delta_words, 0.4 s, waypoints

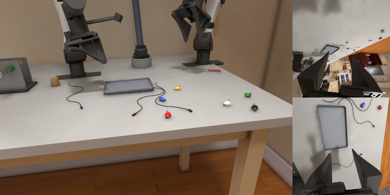R -147 140 651, 25 94 -23, 24 -29 -93, 62. L 176 98 785, -37 78 -51, 56 -25 -79, 68. Camera 1047, -2 40 92, 100 4 0

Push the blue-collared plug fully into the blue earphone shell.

R left 10 down 5 near 17 tipnear 8 ccw 12 tipleft 6 close 44 L left 21 down 8 near 35 tipaway 2 cw 8 tipright 11 close 38
